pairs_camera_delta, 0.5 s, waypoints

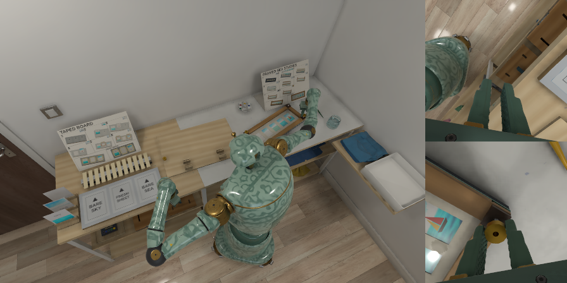R 679 -196 1734, 2 58 81, 99 10 -9, 24. L -218 335 1280, 1 58 82, -75 -53 39, 14. Base. Camera 1382, -1 -58 -82

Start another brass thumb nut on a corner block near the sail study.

R: position x=+1 y=-1 z=+4 rotation rx=+0.3 ry=+0.1 rz=-0.1 grip=-24 | L: position x=+0 y=+0 z=+0 | base forward=+0 left=+0 turn_left=+0.0
